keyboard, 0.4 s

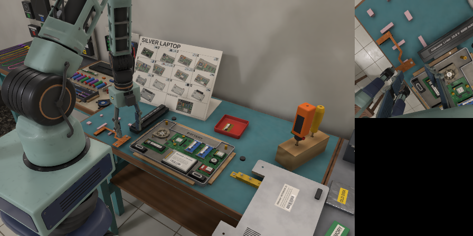R -196 647 879, -2 100 0, 81 2 58, 68. Base. Camera 709, -1 56 83, 100 2 0

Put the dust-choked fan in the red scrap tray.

> d26 w6 e16
